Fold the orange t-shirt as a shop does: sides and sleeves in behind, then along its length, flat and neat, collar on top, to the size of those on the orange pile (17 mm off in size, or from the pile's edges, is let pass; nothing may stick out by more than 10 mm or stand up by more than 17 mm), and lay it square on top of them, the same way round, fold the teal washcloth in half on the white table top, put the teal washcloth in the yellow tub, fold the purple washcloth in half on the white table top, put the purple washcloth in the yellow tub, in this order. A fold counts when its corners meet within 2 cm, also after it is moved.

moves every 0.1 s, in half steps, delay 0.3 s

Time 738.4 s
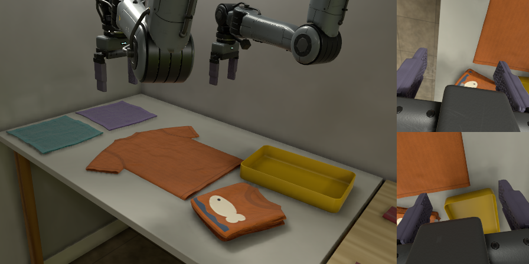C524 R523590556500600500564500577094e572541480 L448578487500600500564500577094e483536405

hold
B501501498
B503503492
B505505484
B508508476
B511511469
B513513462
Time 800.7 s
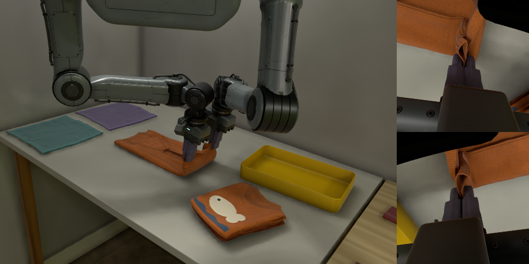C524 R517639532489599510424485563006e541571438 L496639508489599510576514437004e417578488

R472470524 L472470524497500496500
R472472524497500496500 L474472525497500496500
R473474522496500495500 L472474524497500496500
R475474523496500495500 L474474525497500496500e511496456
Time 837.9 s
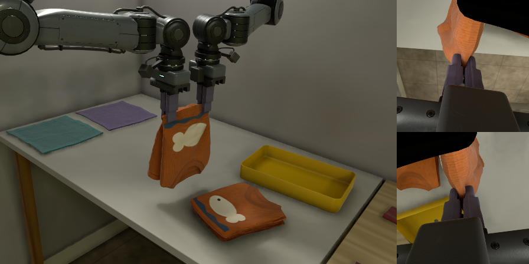C524 R507592489500600500427500569008e552529565 L486592466500600500573500432006e421528404

B474495575
B473495578
B472495580
B471494582
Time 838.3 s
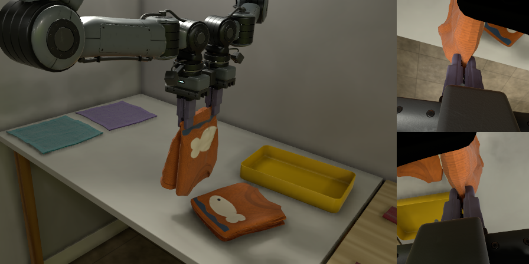C524 R513592485500600500414500551008e540529568 L497592458500600500586500450006e448528382

B471494583
B471494583
B471494583
B471494583
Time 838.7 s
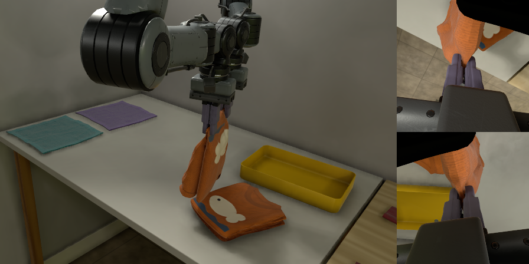C524 R521592482500600500405500531008e530529569 L511592452500600500595500470006e475528369

B472494582
B472495580
B473495578
B474495576
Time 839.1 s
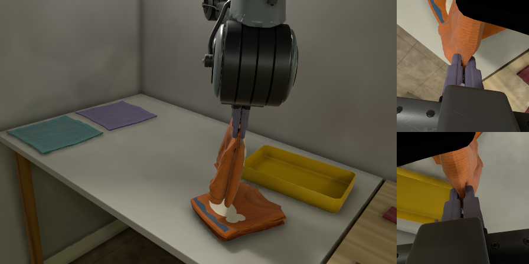C524 R531592481500600500400500502008e513529566 L530592449500600500600500498006e524528359

B474495574
B475495570
B477495566
B479496562
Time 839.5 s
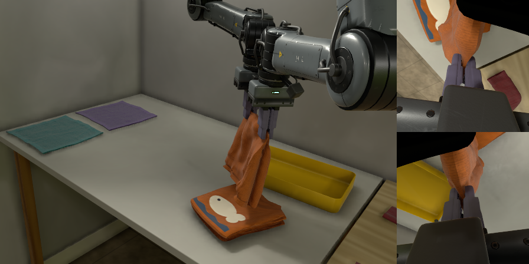C524 R537592481500600500402500482007e504529562 L543592450500600500598500519006e552528361

B480497557
B481497553
B483497548
B486498542
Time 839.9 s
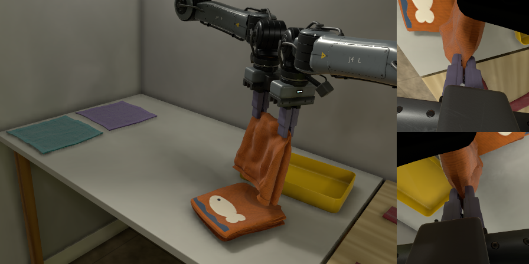C524 R544592484500600500407500462007e495529556 L556592454500600500592500538006e583528369

B488498536
B489498531
B491499525
B493499518
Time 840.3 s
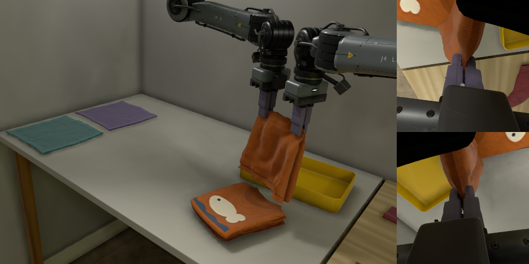C524 R549592486500600500414500448007e488529549 L565592459500600500585500552006e608528380

B496499512
B498500506
hold
hold
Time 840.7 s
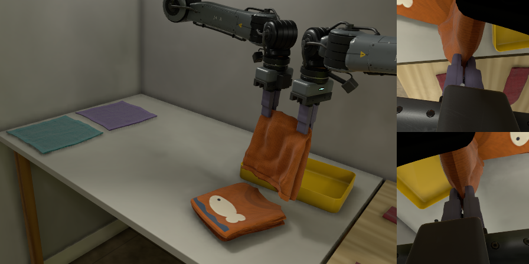C524 R550592487500600500417500444007e486529547 L568592461500600500582500557006e615528384

hold
hold
hold
hold
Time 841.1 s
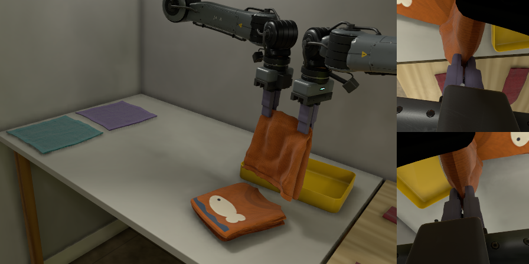C524 R551592487500600500418500443007e486529547 L569592461500600500582500557006e616528385

hold
hold
hold
hold
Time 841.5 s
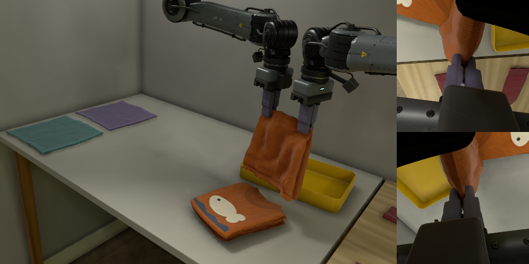C524 R551592487500600500418500443007e486529547 L569592461500600500582500557006e616528385

hold
hold
hold
R500502500 L500502500
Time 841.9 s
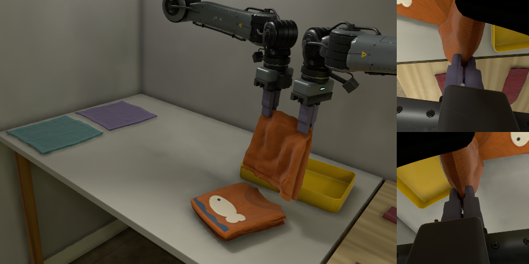C524 R551592487500600500418500443007e486529547 L569592461500600500582500557006e616528385

R500504500500500500500 L500504500500502500500
R500508500500502500500 L498508499
R500514500 L496514498500502500500
R500518500500504500500 L495518497500504500500
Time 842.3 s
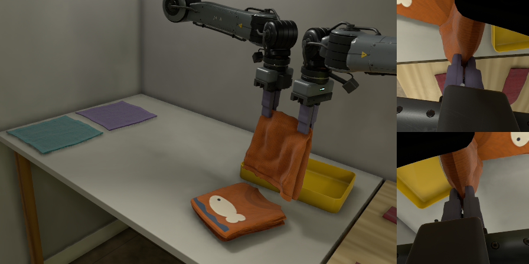C524 R551593487500600500418500443007e486529547 L569593461500600500582500557006e616528385

R498522499 L495520497500504500500
R497524496500504500500 L494524495500504500500
R496526495 L490526493
R492524494498502499500 L489526490
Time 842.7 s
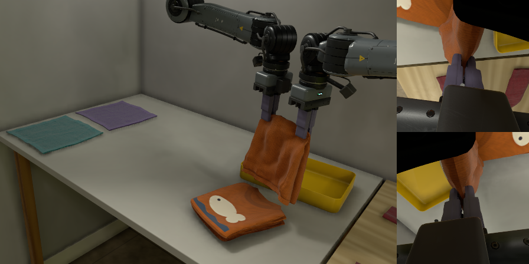C524 R551597487500600500416500446007e490530549 L568596461500600500584500554006e616529386

R486524493 L488524492
R483522489501500498500 L485522490501502498500
R480520486 L480520487502502496500
R478518486502500496500 L478518486504500497500
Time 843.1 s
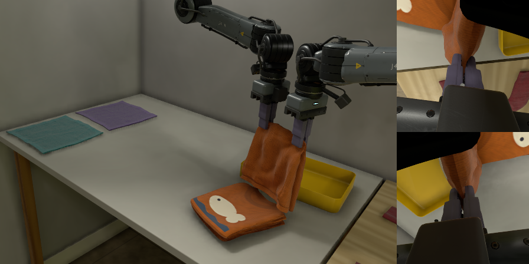C524 R549602486500600500415500447007e495530553 L566602459500600500585500553006e615529386

R474516485502500496500 L476516485504498497500
R476512485503500495500 L476512485502498496500
R474510485502498496500 L476510485503500495500
R474508485505498496500 L472508484503500495500
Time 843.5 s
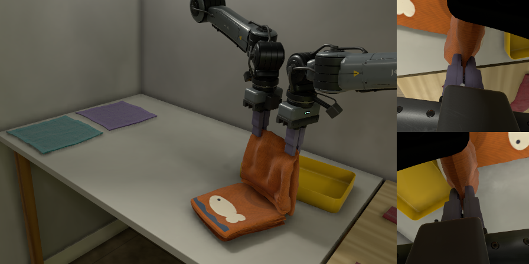C524 R544606483503600502415503447007e506530561 L561606456502600502585497553006e620530392

R471508483505500496500 L472506484503500495500
R472508484503500495500 L473506482503500495500
R474508485503500495500 L475508483503500495500
R474510485504500493500 L475510483503500495500
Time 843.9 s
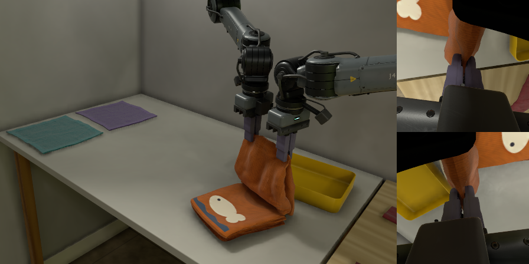C524 R539608480507600504416508447007e520530563 L556608453506600504585492553006e625531403

R475510483503500495500 L475510483503500495500
R476512485505500496500 L476512485504500493500
R475512487505500496500 L474514485504500493500
R474512485503500495500 L476514485503498495500
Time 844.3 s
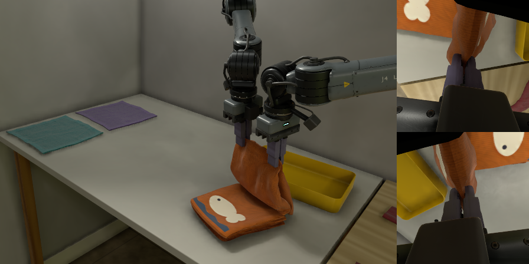C524 R533610476512599507416513448007e532530560 L550610449511599507584487552006e625533416

R477514484503500495500 L476514485503498495500
R479516485503500495500 L476516485503500495500
R476516485505500496500 L476516485503500495500
R478518486505500494500 L480516486503500495500
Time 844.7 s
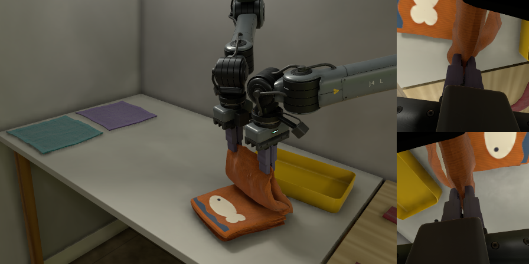C524 R527614473516598510416519448007e540533551 L544614446516598510583481552006e618536427

R480518487504500493500 L480518487503500495500
R481520488503498495500 L480520487503500495500
R480520487503498495500 L480520487505500496500
R480522487504500493500 L480522487505500494500
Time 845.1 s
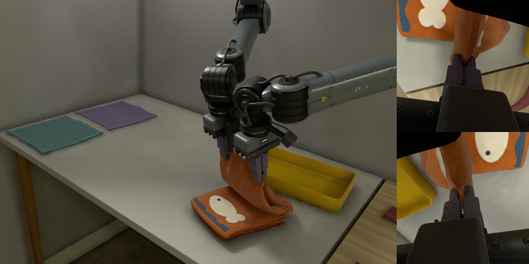C524 R523617470520597512417523449007e542535545 L540617443520597512582477552006e613537430

R481522488505500494500 L481524488504500493500
R483524489505500496500 L483524489503500495500
R483524489503500495500 L484524487503500495500
R485524490504500493500 L485524490504500493500
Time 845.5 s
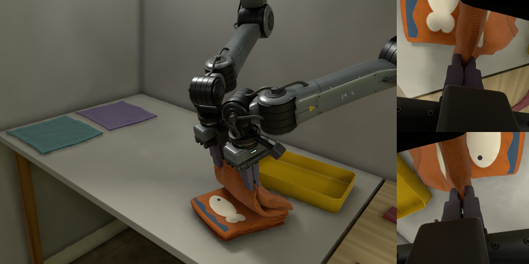C524 R518623467525596516419529449007e541537534 L535623440525596516581471550006e602539431

R485524490504500493500 L484524492504500493500
R484526492503500495500 L487526491504500493500
R488526492505500496500 L488526492503500495500
R488526494505500494500 L488526494505500496500
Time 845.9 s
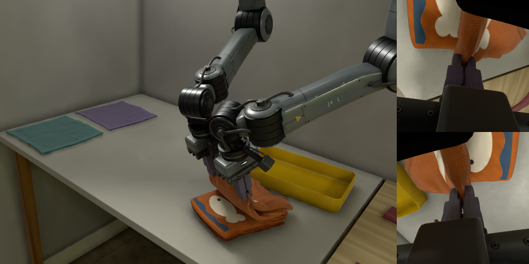C524 R515628465529594518420534450007e540538528 L532628438529594518580466550006e596540430

R488526492504500493500 L490526493505500494500
R489524495503500495500 L490524493504498493500
R493522496503500495500 L493522496503500495500
R495516497 L495518497502500496500
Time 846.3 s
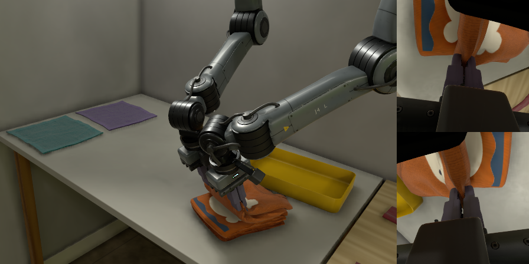C524 R512634463534592521422540451007e534539519 L529634436534592521578460548006e586540427

R496512498502500496500 L497512496
R498508499 L498508499501500498500
R498506499 L498506499
hold
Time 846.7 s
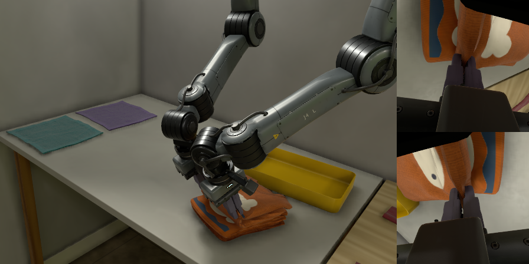C524 R511638462536591522423543452007e532539515 L528638435537590523577457548006e581540425

hold
hold
hold
hold
hold
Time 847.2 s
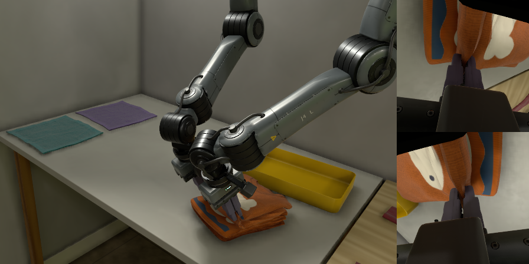C524 R510639462537590523424543452007e531539514 L527639435537590523576457548006e579539424

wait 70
R498500499501500498500 L498500499501500498500
R499502497 L497502496
R496504495501502498500 L492504494501502498500
R496506495502504496500 L492506494502504496500
R494506495502504496500 L490506493502504496500
R495508493504502497500 L493508492502502496500
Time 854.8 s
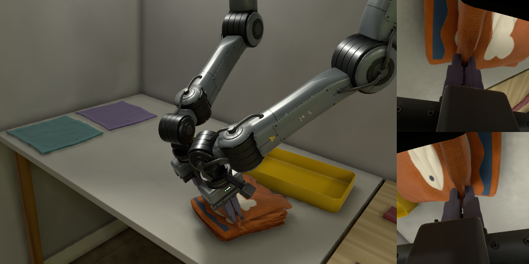C524 R510639462538590523424544453007e530539513 L527639435538590523576456547006e578539424

R497510496504502497500 L494508495502502496500
R497510496502502496500 L494510495502502496500
R496510498502502496500 L495510497504502497500
R497510496502502496500 L497510496
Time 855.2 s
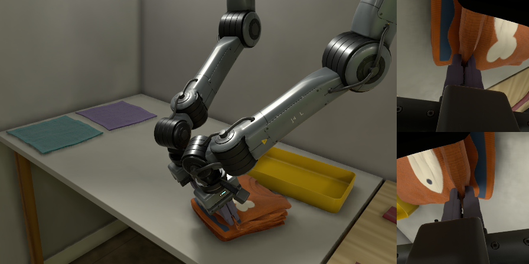C524 R509641461540588524424547456007e528539509 L525641433541588524576453545006e572538422

R499508497 L499508497501502498500
R500506500501500498500 L498506499
hold
hold
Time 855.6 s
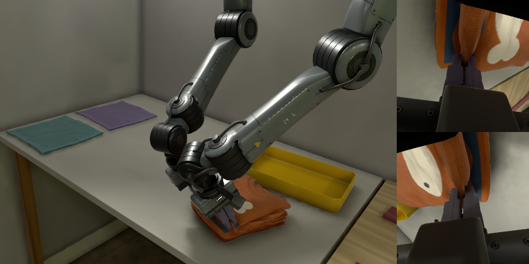C524 R508643460543587524424549457007e525539506 L524643432543587525576451543006e567537420

hold
hold
hold
hold
hold
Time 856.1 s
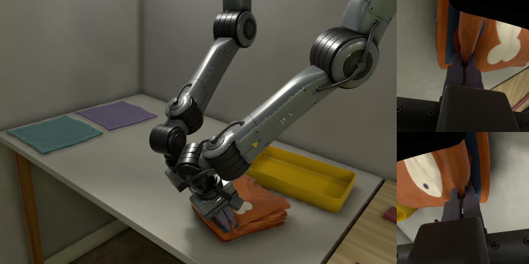C524 R508644460543587524424550457007e524539505 L524644432543587524576450542006e565536419

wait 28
R498498499498500504510 L499498497499500502509
R496496498496500507518 L497496496497500505519
R496496498495500509500 L495496497494500508500
R493496496495500511526 L493496496492500512524
R489496495491500513500 L492496494493500514500
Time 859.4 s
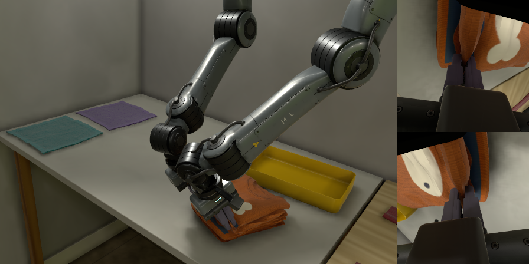C524 R508643460541588523423547457010e525539507 L524643432541588524577452543011e567537419

R489494495490500515506 L490494493492500516507
R486492493492500516500 L484492492492498516500
R481490488492500516503 L482492491492500516503
R478490486492500516500 L480490487490500515500
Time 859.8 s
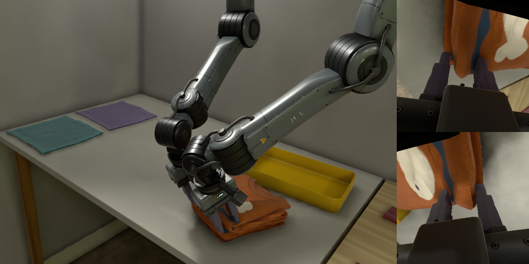C524 R506642459532593518419537454042e528539512 L522642431532593518581463546042e575539419

R480488487490500515500 L477486488490500515500
R479482489490500515500 L477482488492500516500
R480474490492500516509e509500527 L481476488492500516508
R487460500492500516500 L497460489492500516500
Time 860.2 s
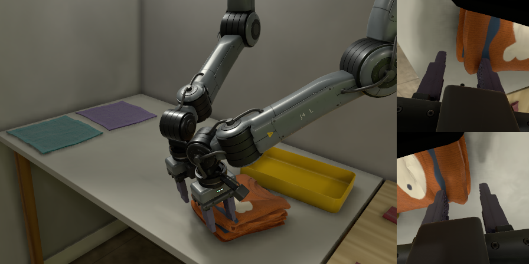C524 R502640456522597513416525453045e529540516 L518640429522597512584475548045e580540418

R495448511490500515506 L510446489492500516507
R502444523494498512500 L522442493493500514500
R510442530495498511507 L530442493493498510507
R520444540496498507500 L547446497495496506500
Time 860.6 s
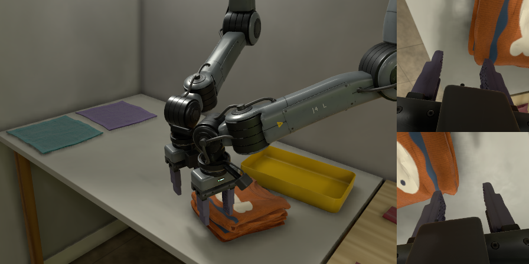C524 R498631456508600504413509451060e532540527 L516631426508600505587490549060e592540414

R532450552497496505506 L562450507497496505505
R540460558498496504500 L573460515498496504500
R542468562498496504500 L576468519499496502503
R537480550 L565480518499498502500
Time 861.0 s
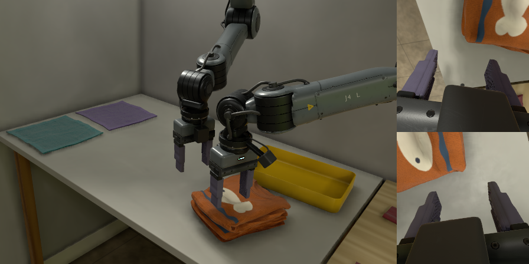C524 R501620463502600501414503450072e533538539 L523620425502600501586497551072e604539413

R528490537 L547490513
R514496516 L524496506
R504498506500498500503
R499500502
